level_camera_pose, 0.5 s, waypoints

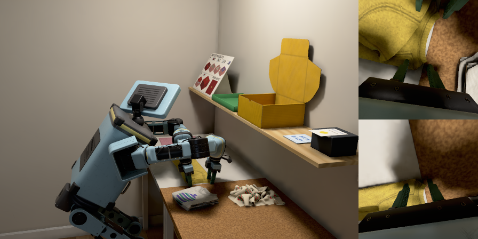R 187 820 1792, -14 99 5, 25 9 -96, 47. L 64 820 1762, 14 98 13, 25 9 -97, 47. Base. Camera 1636, 0 25 97, 100 -1 0
R547705698486599505525509404047 L516705691514598513525509403047 B500500500

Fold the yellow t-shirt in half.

R546706699486599505525508403035 L516705692514598513525509403036
